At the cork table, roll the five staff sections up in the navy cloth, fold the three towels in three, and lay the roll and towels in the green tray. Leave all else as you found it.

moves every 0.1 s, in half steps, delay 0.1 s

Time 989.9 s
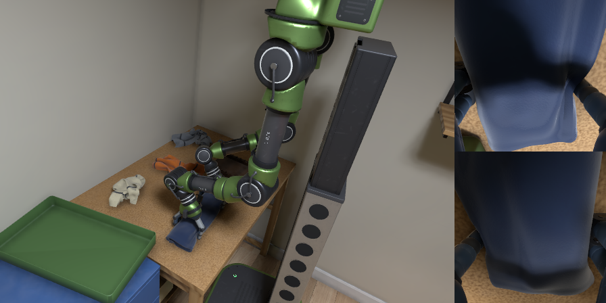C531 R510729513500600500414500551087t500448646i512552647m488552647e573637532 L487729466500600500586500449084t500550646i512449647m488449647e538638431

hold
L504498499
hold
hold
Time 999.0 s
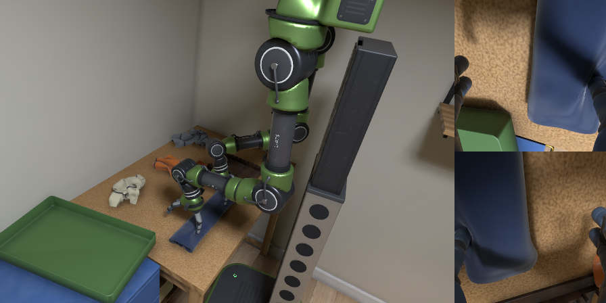C531 R508718514478597513417474549126t500427645i512570647m488570647e587637534 L481718470478597514583526451124t500572646i512430647m488430646e548637424

R477500514t500505502 L479500513
R477500514 L479500513
R480502511t500506502 L479500513
R482502510 L483500511t500497501
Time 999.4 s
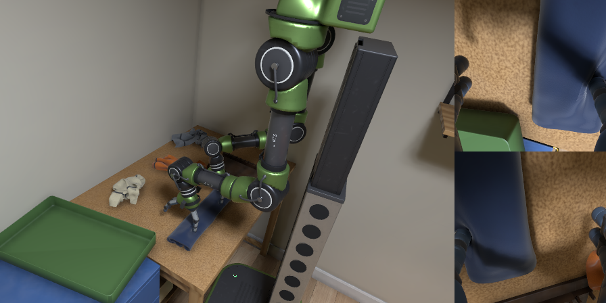C531 R503718517478597513417474549125t500427645i512570647m488570647e583638533 L477718472478597514583526451125t500572645i512430647m488430646e543637427

R486502509t500506502 L486502509
Rt500506501 L492502506
hold
R499500501 L499500501
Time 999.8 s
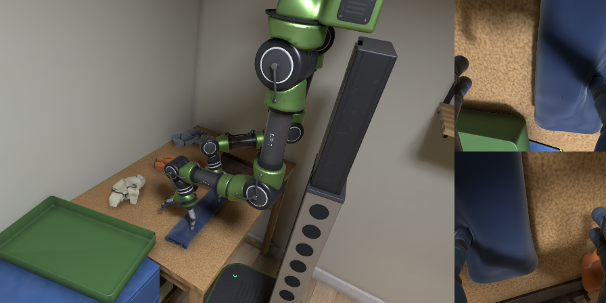C531 R501718518478597513417475549124t500429645i512570647m488570647e581638533 L475718473478597513583526451125t500572645i512430647m488430646e542637428

hold
Lt500496501
Lt500496502
hold
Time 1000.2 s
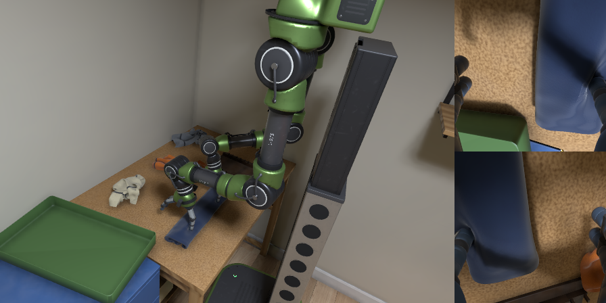C531 R501718518478597513417474549123t500430645i512570647m488570647e581638533 L475718474478597513583526451124t500572645i512430647m488430646e541637428

Rt500503502
hold
R501502499 L501502501
R501506499t500503501 L503504500
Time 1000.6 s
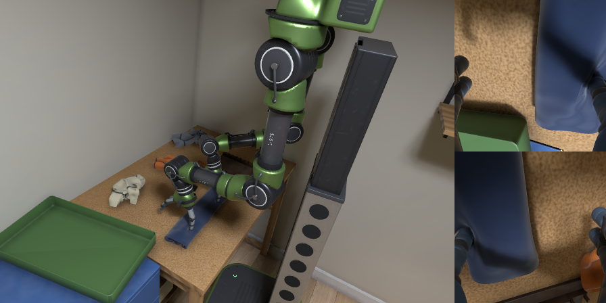C531 R501718518478597513417474549123t500430646i512570647m488570647e581638533 L475718474478597513583526451124t500571646i512430647m488430646e541637428

R503506497 L504506499t500497501
hold
Rt500502501
R501502501
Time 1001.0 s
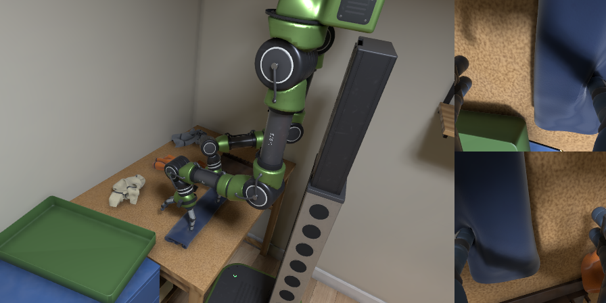C531 R501719518478597513417474549122t500430646i512570647m488570647e581638533 L475719473478597513583526451124t500571646i512430647m488430646e541637428

Rt500501500
hold
Rt500501500 L500502500t500498500
R500502500 L499502501
R499502501 L497502503
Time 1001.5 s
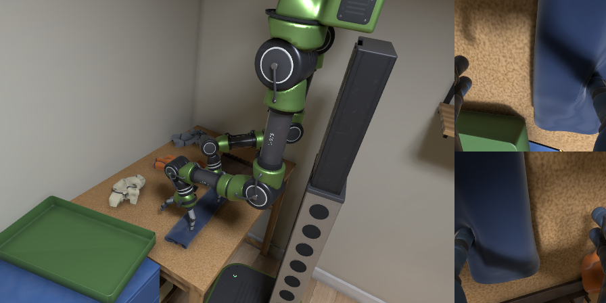C531 R501719518478597513417474549123t500430646i512570647m488570647e581638533 L475719473478597513583525451123t500571646i512430647m488430646e541637428

R493502504t500501500 L493502504
R487502507 L487500507
R483502511t500501501 L482500510
R479500513 L479500513
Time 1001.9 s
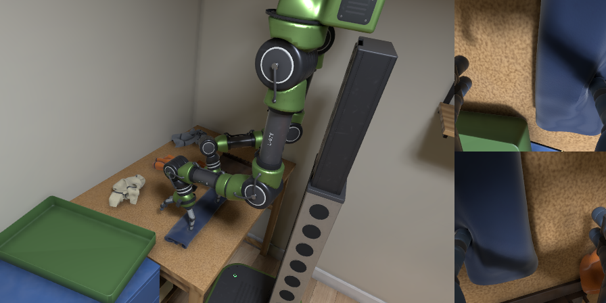C531 R500719518478597513417475549125t500427645i512570647m488570647e580638533 L474719474479597513583525451125t500572645i512430647m488430646e540638429

R477500514t500504502 L477500514t500496502
R477502514t500506502 L477502514t500495502
R477502514t500508503 L476502516
R476502516t500509503 L476502516t500494503
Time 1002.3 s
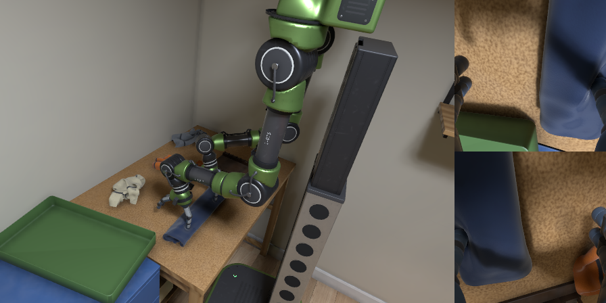C531 R497719520479597513417475549126t500424644i512570647m488570647e577638532 L471719476479597513583525451126t500574644i512430647m488430646e537638431

R476502516t500510504 L476502516t500493503
R476504516t500510504 L475500514
R479506513t500510503 L479500513
R483506511 L482500510
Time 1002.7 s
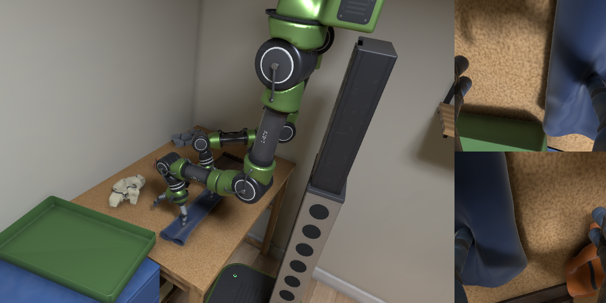C531 R492718523479597512417476549121t500432647i512570647m488570647e572637532 L466719479478597513583525451122t500569646i512430647m488430646e533637434

R489504509 L487500507
R493502507t500502501 L493500504
Rt500501500
Rt500499500 Lt500498500
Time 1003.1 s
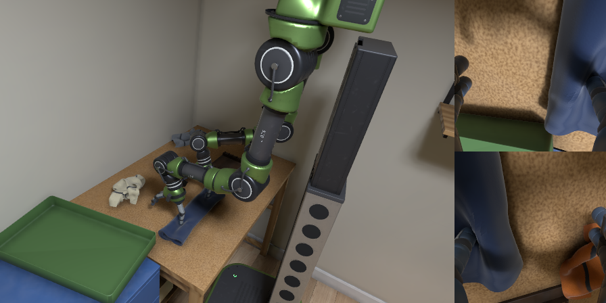C531 R490718524478597513417475549120t500433647i512570647m488570647e571637532 L464718480479597513583525451123t500570646i512430647m488430646e531637435

hold
Rt500499500
hold
hold
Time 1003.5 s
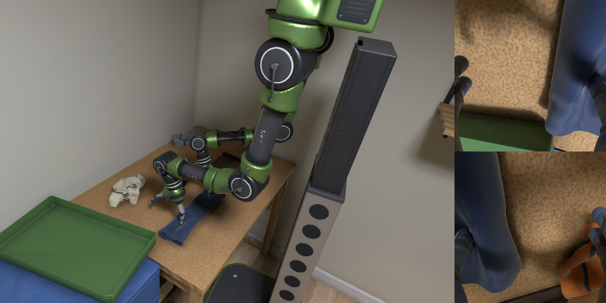C531 R490718524478597513417475549123t500430646i512570647m488570647e571637532 L464719480479597513583525451124t500571645i512430647m488430646e531637435

R501504501t500500501 L499502501t500497501
R499504501t500500501 L497502503
R494502506t500501500 L492500506
R490502507t500501500 L489500509
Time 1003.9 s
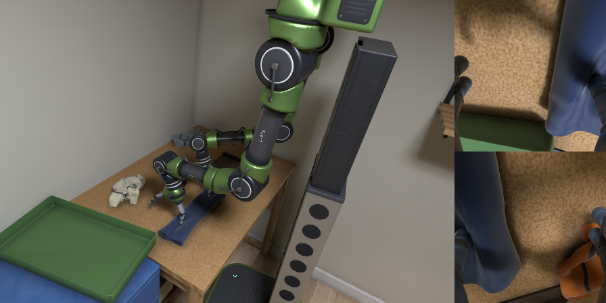C531 R490718524478597513417475549124t500428646i512570647m488570647e570637532 L464719480479597513583525451124t500571645i512430647m488430646e530637436

R486502511 L483500511t500497502
R483504511 L482502513
R482504513t500503501 L479502513
R482504513 L479502513t500495502
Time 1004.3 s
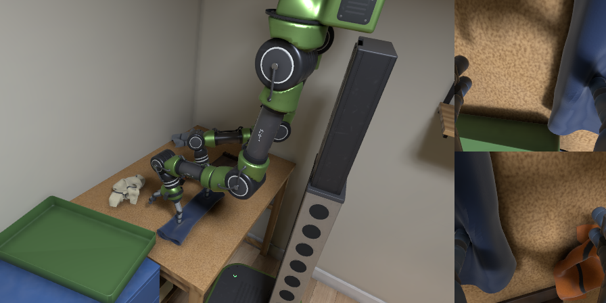C531 R487718526478597513417475549126t500427645i512570647m488570647e568637532 L461718482479597513583525451126t500573645i512430647m488430646e528637437

R480502514t500504501 L480502511
R480502514 L482504513
R482504513 L482502513
R482506513t500504501 L483504511
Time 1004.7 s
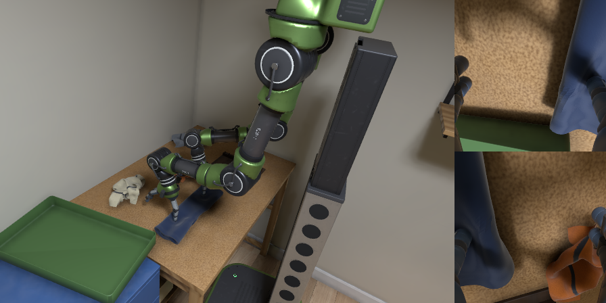C531 R484718528479597512417475550125t500428645i512570647m488570647e564636532 L457718484479597513583525451123t500570646i512430647m488430646e524636440

R483506511 L483504511
R483506511t500504502 L484504510t500498500
R489506509t500504502 L489502506
R492508506 L494500503t500500499
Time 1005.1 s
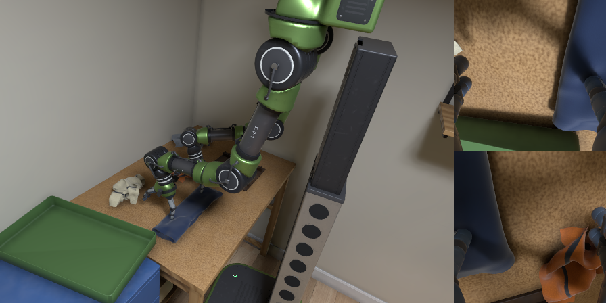C531 R481717530479597512416476549125t500428645i512570647m488570647e561636532 L454718486478597513583525451121t500569646i512430647m488430646e521636442

Rt500505502 L499500501t500501499
Lt500501500
hold
Rt500504502 Lt500501500
